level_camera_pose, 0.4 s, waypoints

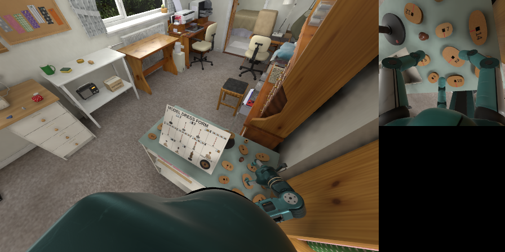R 346 686 209, 0 92 39, 5 39 -92, 78, tips 0 -47 152, 41 24 152, -41 24 152. Base. Head 32 52. Camera 1582, 0 79 61, 100 0 0
R587672302500592539505539408078t500500500i500500500m500500500 B500500500 E500500

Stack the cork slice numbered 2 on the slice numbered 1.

R586687303499591540502540409079t500501500m499500500 E499500
